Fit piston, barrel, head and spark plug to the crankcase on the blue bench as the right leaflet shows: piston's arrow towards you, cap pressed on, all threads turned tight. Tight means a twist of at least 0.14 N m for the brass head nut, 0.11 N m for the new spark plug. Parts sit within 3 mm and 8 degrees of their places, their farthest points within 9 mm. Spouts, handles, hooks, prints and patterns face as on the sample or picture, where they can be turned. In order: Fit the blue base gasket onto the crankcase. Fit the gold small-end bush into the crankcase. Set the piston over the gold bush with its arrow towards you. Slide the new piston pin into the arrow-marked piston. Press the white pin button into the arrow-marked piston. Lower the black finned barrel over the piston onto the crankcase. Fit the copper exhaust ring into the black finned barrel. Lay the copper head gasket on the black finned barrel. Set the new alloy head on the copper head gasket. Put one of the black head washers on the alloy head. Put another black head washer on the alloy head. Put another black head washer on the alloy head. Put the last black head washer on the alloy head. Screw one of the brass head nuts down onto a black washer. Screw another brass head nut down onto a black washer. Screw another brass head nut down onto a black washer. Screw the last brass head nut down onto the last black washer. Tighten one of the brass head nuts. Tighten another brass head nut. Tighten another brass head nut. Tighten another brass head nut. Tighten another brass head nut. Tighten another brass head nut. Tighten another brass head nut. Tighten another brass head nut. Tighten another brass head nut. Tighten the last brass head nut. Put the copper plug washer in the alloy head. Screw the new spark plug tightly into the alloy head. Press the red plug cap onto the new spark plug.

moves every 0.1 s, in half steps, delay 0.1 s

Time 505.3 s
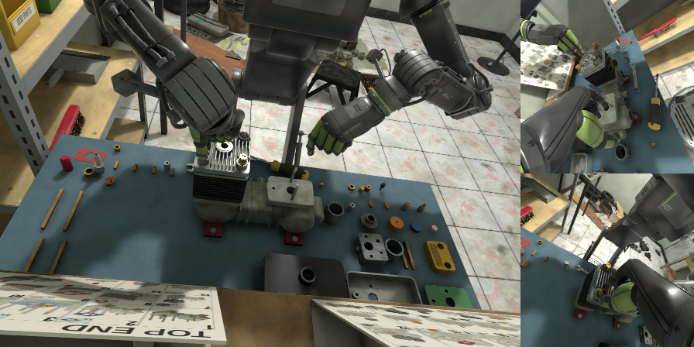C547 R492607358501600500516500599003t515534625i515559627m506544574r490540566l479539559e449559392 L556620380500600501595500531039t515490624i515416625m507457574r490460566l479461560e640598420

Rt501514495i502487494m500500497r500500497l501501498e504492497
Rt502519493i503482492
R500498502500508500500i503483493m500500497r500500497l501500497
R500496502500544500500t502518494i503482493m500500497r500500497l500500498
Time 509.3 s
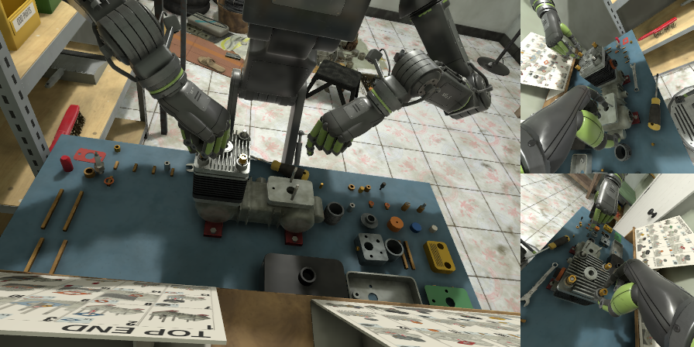C547 R492607358500600500600500503010t515529624i515565625m507543573r490540566l478539558e422561413 L555620380500600501595499531039t515490624i515416625m507457574r490460566l479461560e640598420

R503498504500396500500
R502498502500396500500l501500501e572490433
R502498502500396500500
R503496504498396500500
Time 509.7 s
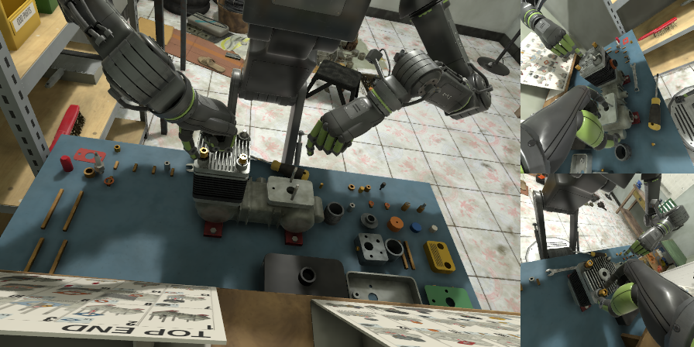C547 R492607357501600500568499573010t515529624i515565625m507543574r490541566l479539559e437561399 L555620380500600501595499531039t515490624i515416625m507457574r490460566l479461560e640598420

R501498504498396502500e574470451
R498498502498422502500e556460463
R498496502500466502500
R498500502500492502500
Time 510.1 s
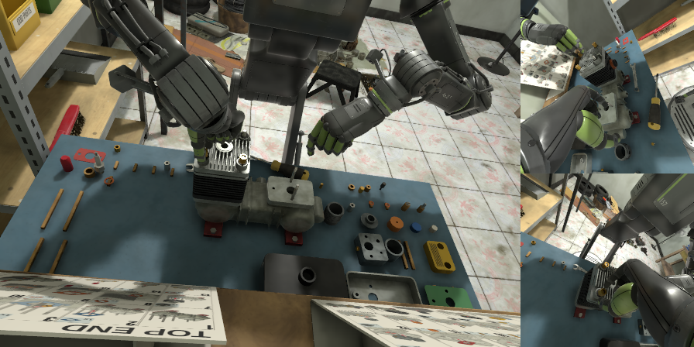C547 R492607358501600500521499598010t515529624i515565625m507543574r490541566l479539559e447556392 L556620380500600501595500531039t515490624i515416625m507457574r490460566l479461560e640598420

R498500502
hold
hold
Rt500505500i501496500
R500498502e504486497
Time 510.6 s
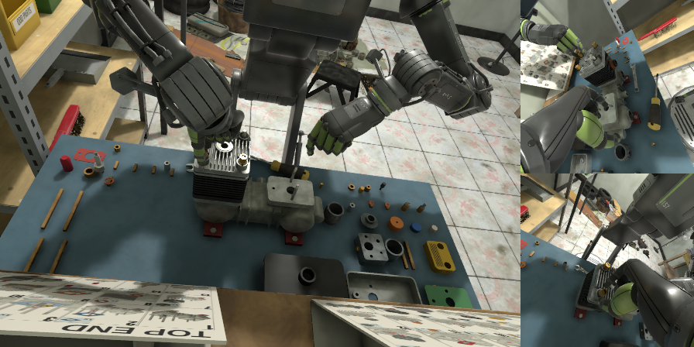C547 R492607358500600501520499598010t515529624i515565625m507543574r490541566l479539559e448556392 L556620380500600501595499531039t515490624i515416625m507457574r490460566l479461560e640598420

Ri500496500e504484497
Rt500504500i500496500
Rt500504500i500496500
Rt500499500i501495500
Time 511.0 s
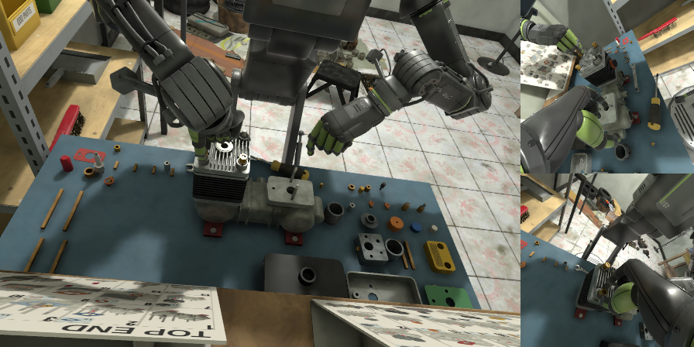C547 R492607358500600501520499598003t515534625i516560626m507543574r490541566l479539559e448554392 L556620380500600501595499531039t515490624i515416625m507457574r490460566l479461560e640598420

Rt500505498i501494498
R500498502500508500500t501512496i502489496m500500497r500500497l500500498
R498500502498544500500t502518494i503484493e472498514
R498498502498582500500i502485494m500500497r500500497l501500497 Le502496498
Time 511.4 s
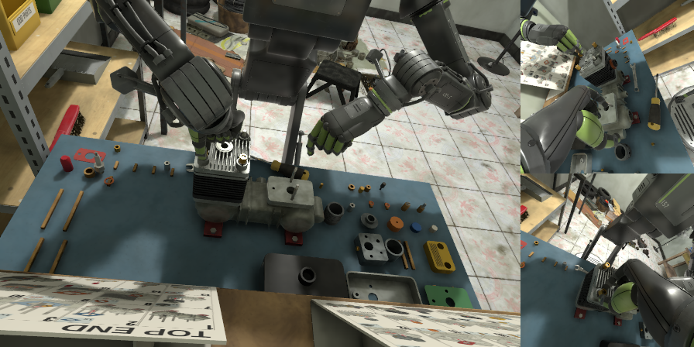C547 R492607358500600501522499597001t515535624i516558625m507543573r490541565l479539559e448554392 L556620380500600501595500531039t515490624i515416625m507457574r490460566l479461560e640598420

R498498502500600498500i502484494m500500497r500500497e431514544
R498498502500604498500i502485494m500500497l501500498
R498498502500604498500m500500497r500500497l500500498
R498498502500604500500e429494565
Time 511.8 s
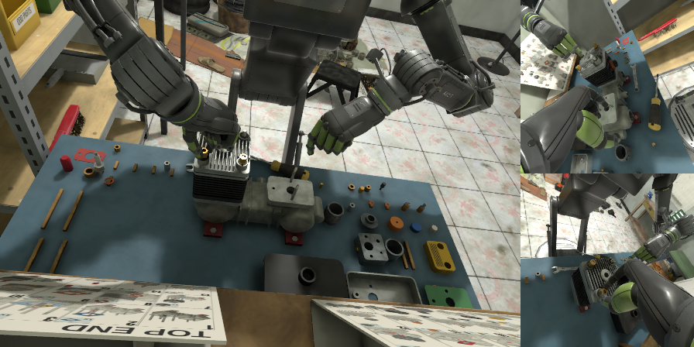C547 R492607358500600500585500553000t514535624i516558625m507543568r491540561l479539555e430556404 L555620380500600501595499531039t515490624i515416625m507457574r490460566l479461560e640597421

R498498502500606500500m500500497r500500497l500500498
R499498504500602498500
R501498504498592498500t504517494m500500497r499501498l500501498
R501498504498582500500
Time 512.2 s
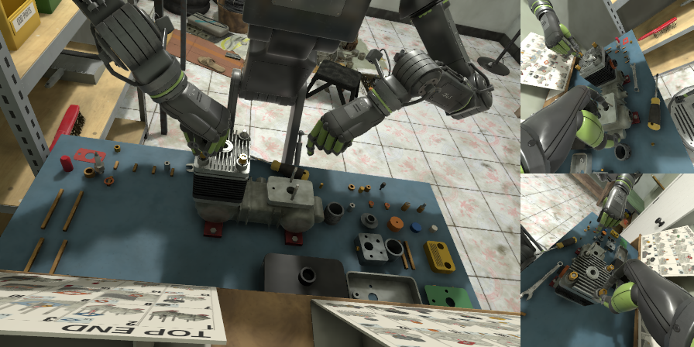C547 R492607358500600500598500479000t514536624i516558625m507543565r491540558l479540553e418553417 L555620380500600501595499531039t515490624i515416625m507457574r490460566l479461560e640598420

R501498504500576500500e483478526
R501498504500574500500m500501499r500501499l500501499
R503498506500572500500e495504505
R503500506500574502500e503530495 Le502500500
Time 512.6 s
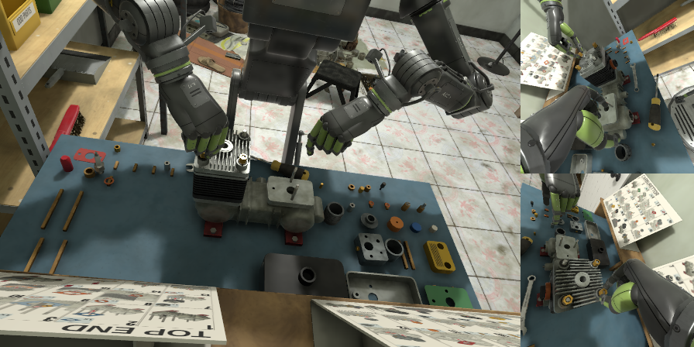C547 R491607358500600500570500428000t514536624i516558625m507544563r490542557l478541552e415550421 L555620380500600501595499531039t515490624i515416625m507457574r490460566l479461560e640597420

R503500504500582502500t505516494r500501499l500501499e511550484
R503498504498590502500
R503498504498598502500
R505498503498592502500
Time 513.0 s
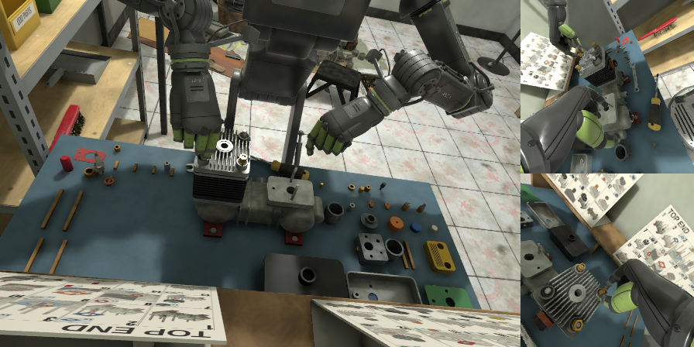C547 R491608358500600500513500401000t515536624i516559625m507544563r490542556l478542551e420558415 L555620380500600501595499531039t515490624i515416625m507457574r490460566l479461560e640597420

R504498501498556502500
R502498502498520502500
hold
hold
